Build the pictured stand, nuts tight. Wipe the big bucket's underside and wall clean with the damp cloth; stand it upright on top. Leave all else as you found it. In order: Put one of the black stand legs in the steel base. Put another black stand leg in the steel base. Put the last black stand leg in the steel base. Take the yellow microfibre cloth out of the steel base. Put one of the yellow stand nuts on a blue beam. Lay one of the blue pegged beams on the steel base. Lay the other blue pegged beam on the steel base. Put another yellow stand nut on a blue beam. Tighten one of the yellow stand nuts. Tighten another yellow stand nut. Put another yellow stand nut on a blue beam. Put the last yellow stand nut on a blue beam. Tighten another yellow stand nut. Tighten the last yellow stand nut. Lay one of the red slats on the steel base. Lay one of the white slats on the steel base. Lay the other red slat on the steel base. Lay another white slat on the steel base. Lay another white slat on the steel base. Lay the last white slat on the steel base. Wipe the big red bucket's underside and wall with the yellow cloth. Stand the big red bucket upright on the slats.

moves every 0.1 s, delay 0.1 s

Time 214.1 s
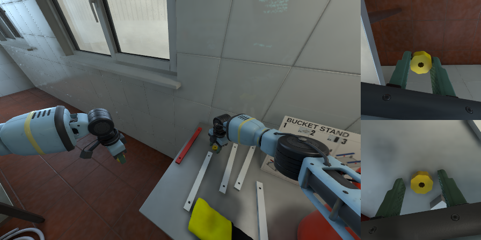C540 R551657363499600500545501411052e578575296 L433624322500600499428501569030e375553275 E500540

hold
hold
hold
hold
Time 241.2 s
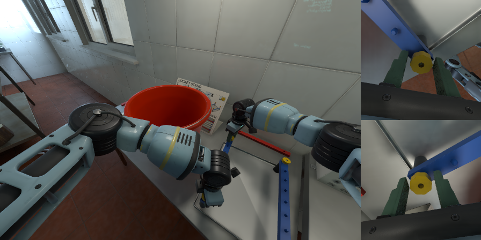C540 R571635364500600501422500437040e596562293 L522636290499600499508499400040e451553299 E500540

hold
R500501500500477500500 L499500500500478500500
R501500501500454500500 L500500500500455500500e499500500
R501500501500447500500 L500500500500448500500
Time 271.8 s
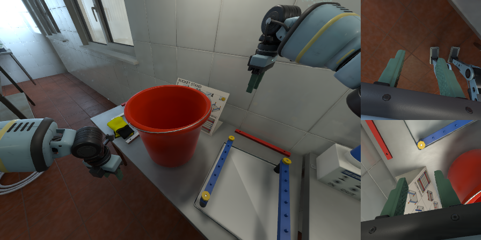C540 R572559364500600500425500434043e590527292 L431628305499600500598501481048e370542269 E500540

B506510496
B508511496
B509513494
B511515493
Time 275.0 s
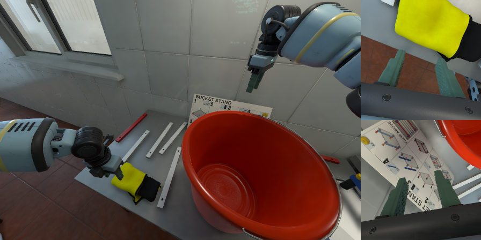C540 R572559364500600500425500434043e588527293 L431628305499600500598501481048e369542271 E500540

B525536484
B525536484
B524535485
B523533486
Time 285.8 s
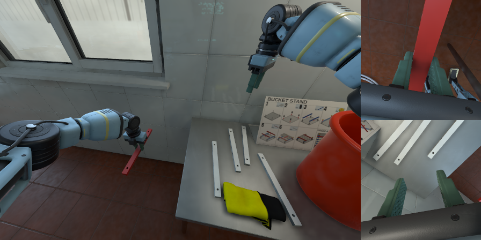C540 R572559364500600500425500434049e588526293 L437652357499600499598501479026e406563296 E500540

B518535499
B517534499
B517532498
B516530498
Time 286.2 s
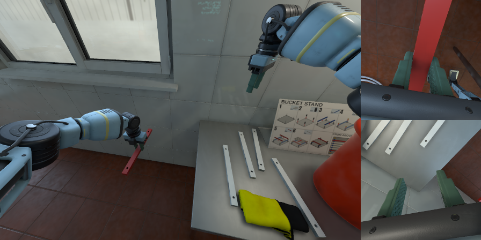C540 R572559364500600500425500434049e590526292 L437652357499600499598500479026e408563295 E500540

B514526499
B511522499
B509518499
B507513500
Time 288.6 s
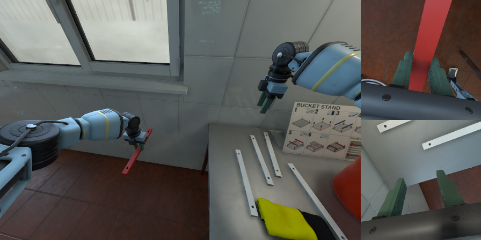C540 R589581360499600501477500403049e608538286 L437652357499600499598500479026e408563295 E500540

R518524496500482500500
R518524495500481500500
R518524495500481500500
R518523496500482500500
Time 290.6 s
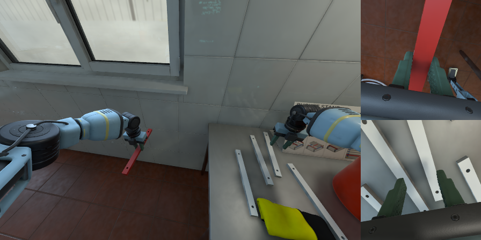C540 R628634350499600500593501463049e621562275 L437652357499600499598500479026e408563295 E500540

R502503500
hold
hold
R501516500 L498491496500493500500
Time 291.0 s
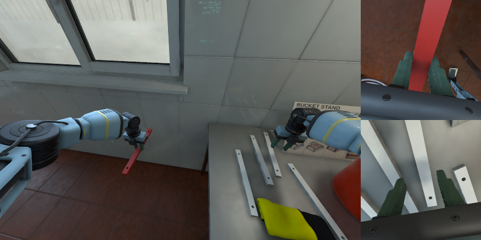C540 R630636349499600500595501470049e621564275 L437652357499600499598500479026e408563295 E500540

R502532500 L496481492500485500500
R501536499500500499500 L495477490500482500500
R501531499 L496476489500482500500
R501528500 L496476489500481500500
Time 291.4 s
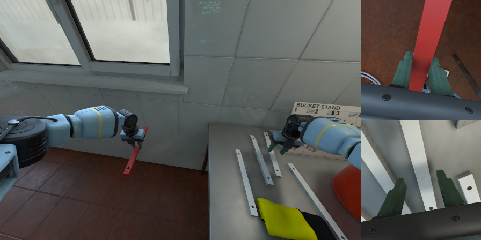C540 R631647349500600500595500469049e617569277 L436646354499600500600501497026e402557294 E500540

R500525500 L495476490499481500500e487480494
R500515500 L495476490499481500500
R500505500500500500469 L495476490500481500500
L495476489500481500500
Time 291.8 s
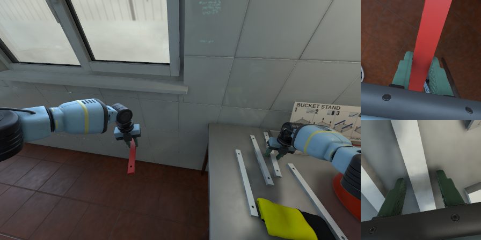C540 R631657349500600500595500469048e612575279 L434635349499600499596501527026e396549291 E500540

L495477490499481500500
L496476490499481500500
L496476490500482500500e490481491
L495476490500482500500
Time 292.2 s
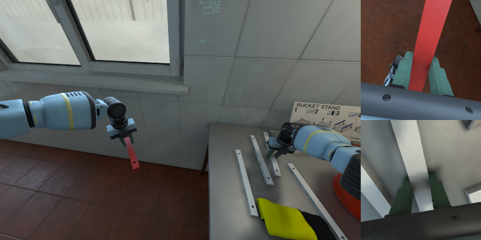C540 R631657349500600500595500469026e612575279 L432624345499600499584501554026e390543287 E500540

L496476490500481500500
L496476490500481500500
R501498500 L496476490500481500500
R501481500 L495476490499481500500
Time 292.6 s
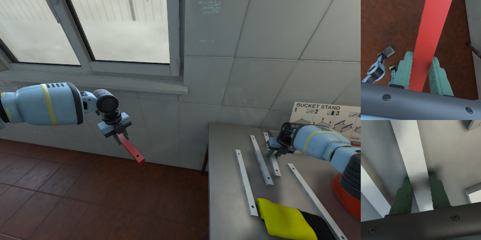C540 R631657349500600500595500469026e612575280 L430614340500600500566500575026e386536283 E500540

R500461501 L495476490499481500500
R500448500e521469489 L495476489500481500500e493485490
R500446499e518469490 L495477489500482500500e494485489
R500444500 L495476489500482500500
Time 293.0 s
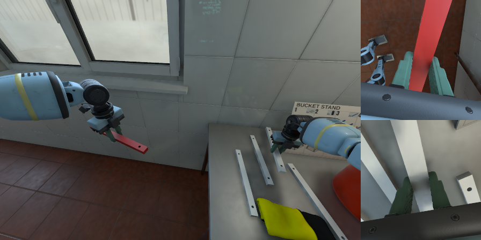C540 R631643349500600500595500470026e619566276 L428604336500600499541501591026e382530278 E500540

R500446500 L496477489499482500500
R500443500 L495476490500481500500
R500444500 L495476490500481500500
R500445500 L495476490500481500500
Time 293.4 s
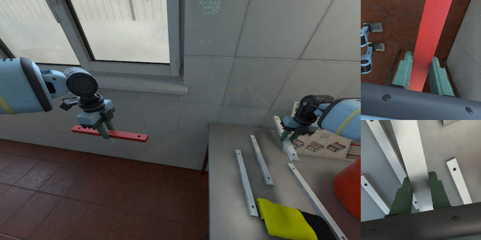C540 R631621349500600500595500469026e624555272 L426594332500600499517501599026e378525272 E500540

R500445500 L496476489500481500500e496487489
R500445500 L496476489499481500500
R500445500 L495476490499482500500e494495490
R499445499 L495477490500482500500e493500491
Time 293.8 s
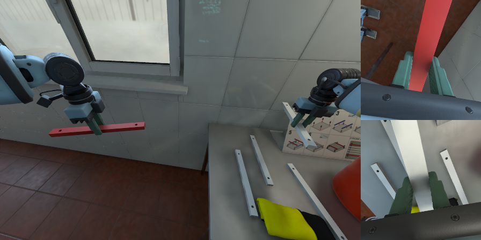C540 R631594349500600501595500469026e624545272 L424583327500600499483501599026e376521268 E500540

R499445496 L495476490500481500500
R500448486 L495476489500481500500
R500453475 L496476489500481500500
R500465462 L496476489500481500500e496498493
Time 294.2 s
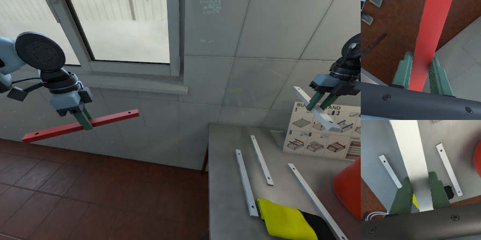C540 R631570346500600500595500470026e623536272 L422572322500600499456501590026e373519263 E500540

R500478454500500500500 L496476489500482500500e496500494
R500489455e525504460 L496479490499484500500
R500496464e518505468 L497483492500486500500
R500500479e510504481 L498490496500492501500
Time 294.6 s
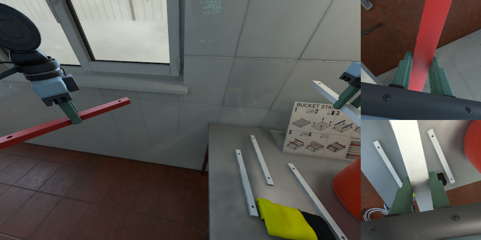C540 R631559328501600501595500469026e633535257 L420562318500600499433501574026e371518260 E500540

hold
hold
hold
hold
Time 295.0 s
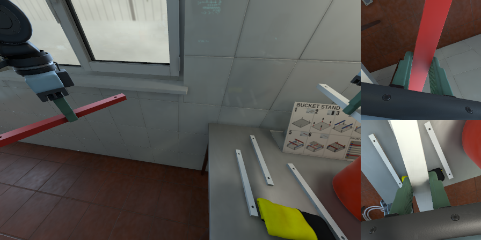C540 R631559323500600501595500469026e636535252 L420560316499600499428500569026e371517259 E500540

hold
B497500500
B488502500
B475504500
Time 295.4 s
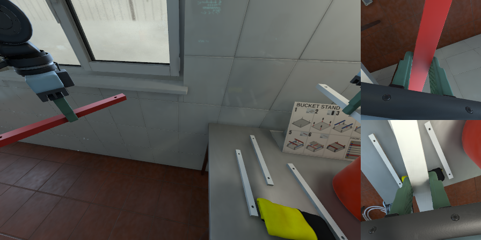C540 R631559323500600500595500469026e636535252 L420560316499600499428500569026e371517258 E500540

B463506500
B452508500
B444509500
B440510501
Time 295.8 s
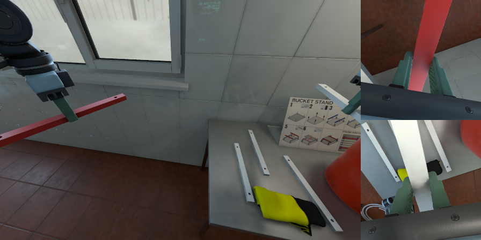C540 R631559323500600500595500470026e636535252 L420560316499600499428500570026e371517258 E500540

B439510501
B441510500
B446509500
B453508500
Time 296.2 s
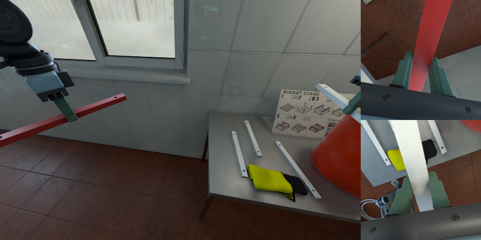C540 R631559323500600501595500469026e636536253 L420560316499600499428500570026e371517259 E500540

B461506500
B472504500
B486502500
hold
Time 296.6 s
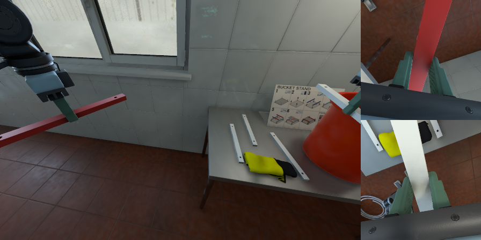C540 R631559323500600501595500469026e636536252 L420560317499600499428500570026e371517258 E500540

B502499500
B502497499
L500499499 B501496498
B501495498
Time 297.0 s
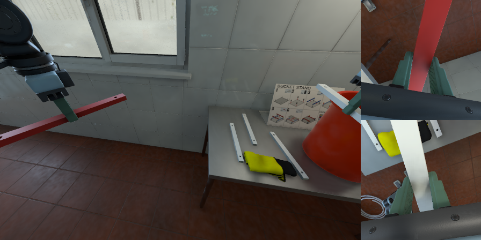C540 R631559323500600500595500470026e636535252 L420560316499600499428500570026e372517258 E500540

B501494497
B502492496
B503491496
L501499500500499500500 B504490496
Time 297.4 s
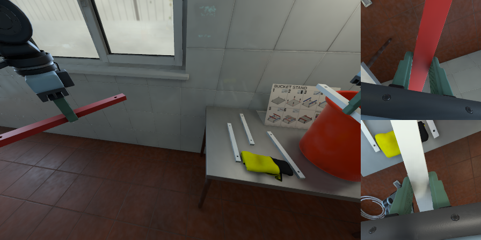C540 R631559323500600500595500469026e636535252 L420560316499600499428500570026e372517259 E500540

B504488495
B504487494
B505486494
B506485493
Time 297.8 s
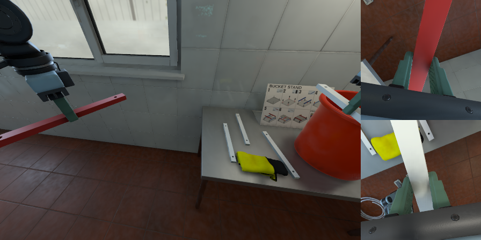C540 R631559323500600500595500469026e636535252 L420560317499600499428500569026e372517259 E500540

B506483492
B506482492
B506481492
B507480491
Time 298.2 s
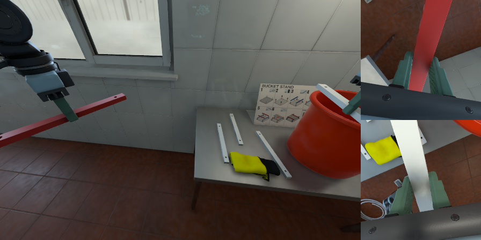C540 R631559323500600500595500469026e636535252 L420560317499600499428500569026e372517259 E500540

B508479490
B508478490
B508477490
B508475489
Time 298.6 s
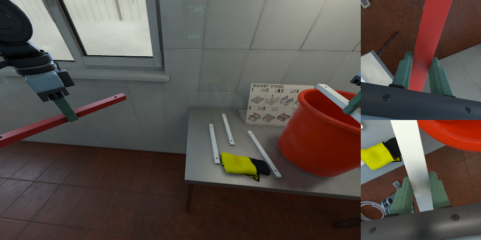C540 R631559323500600500595500469026e637535252 L420560317499600499428500569026e373517260 E500540

B509474489
B509473488
B510473488
B510472487
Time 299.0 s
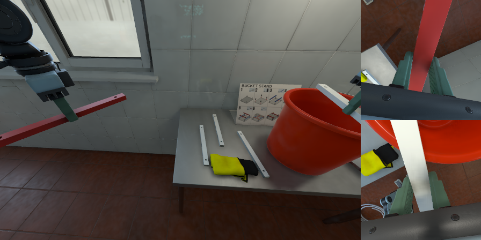C540 R631559323500600500595500469026e636535252 L420560317499600499428500569026e371517259 E500540

B510471487
B510469486
B511469486
B511468486
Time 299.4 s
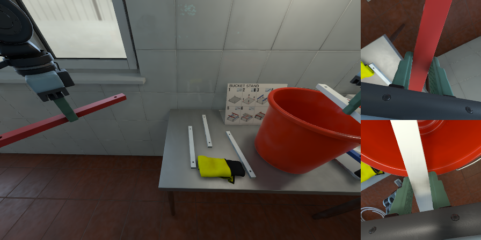C540 R631559323500600500595500469026e638535252 L420560317499600499428500569026e374517260 E500540

B511467486
B512466485
B512465484
B512465484
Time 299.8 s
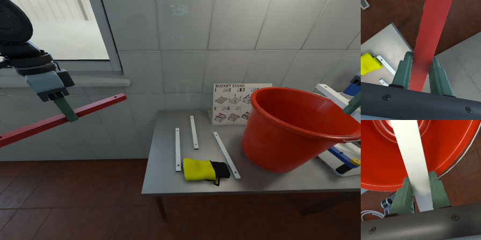C540 R631559323500600500595500469026e638535252 L420560317499600499428500569026e374517260 E500540

B512464484
B512463484
B513463483
B513463483
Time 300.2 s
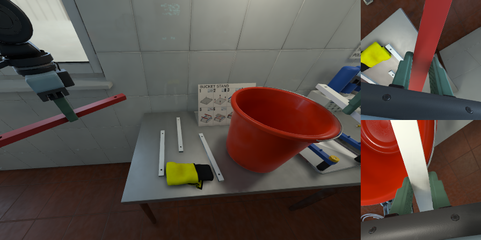C540 R631559323500600500595500469026e636535252 L420560317499600499428500569026e372517259 E500540

B513462483
B513461483
B514460483
B514460482
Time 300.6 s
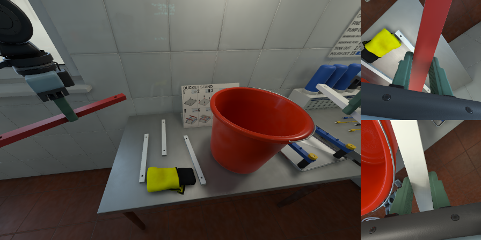C540 R631559323500600500595500469026e636535252 L420560317499600499428500569026e372517259 E500540

B513460482
B513460482
R500499499 B514460483
B514460482
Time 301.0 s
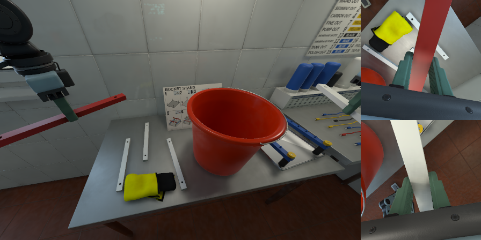C540 R631559323500600500595500470026e636535252 L420560317499600499428500569026e371517259 E500540

B514460482
B514459481
B514459482
B514458482
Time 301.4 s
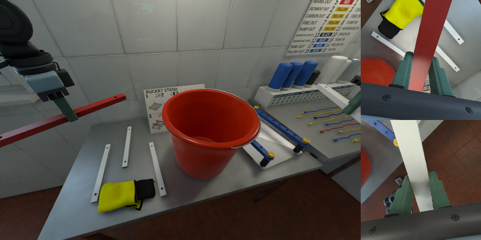C540 R631559323500600500595500470026e638535252 L420560317499600499428500569026e374517260 E500540

B514458482
B514459481
B514460481
B513460482
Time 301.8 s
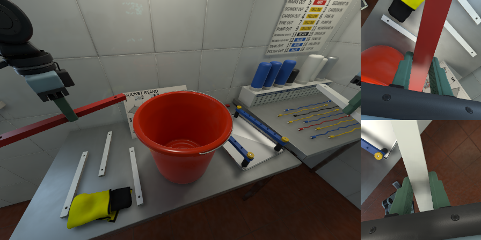C540 R630559323500600500595500469026e638535252 L420560317499600499428500569026e374517260 E500540

B513460483
B514460482
B514460482
B514460482
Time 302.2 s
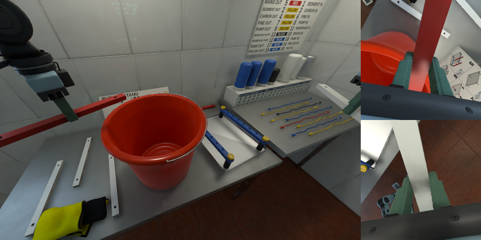C540 R631559323500600501595500469026e636535253 L420560317499600499428500569026e371517259 E500540

B513460483
B513461483
B513461483
B513462483
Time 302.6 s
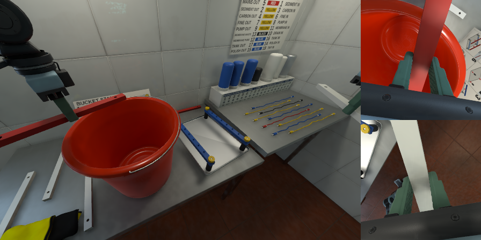C540 R630559323500600500595500470026e636535252 L420560317499600499428500569026e371517259 E500540

B513462483
B513463483
B513464484
B512464484
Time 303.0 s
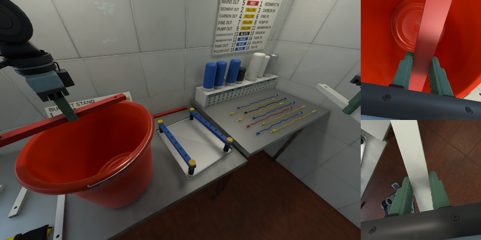C540 R630559323500600500595500470026e636535252 L420560317499600499428500569026e371517259 E500540

B512465484
B512465484
B512466485
B511466485
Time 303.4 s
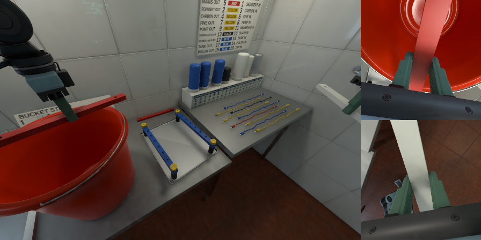C540 R630559323500600500595500470026e636535252 L420560317499600499428500569026e371517259 E500540

B511467486
B511469486
B511470486
B510470487
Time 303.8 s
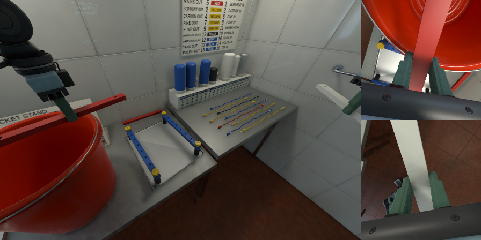C540 R630559323500600500595500469026e637535252 L420560317499600499428500569026e373517260 E500540

B510471487
B509472487
B509473488
B509474489
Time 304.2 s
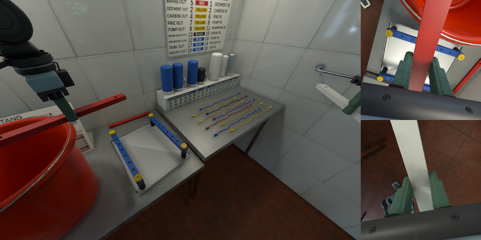C540 R630559323500600500595500470026e637535252 L420560317499600499428500569026e373517260 E500540

B509475489
B509476489
B508477490
B507478490
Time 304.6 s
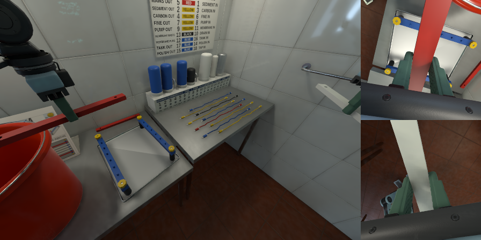C540 R631559323500600500595500469026e637535252 L420560317499600499428500569026e373517260 E500540

B507480491
B507481491
L499500500 B507482492
B506483492
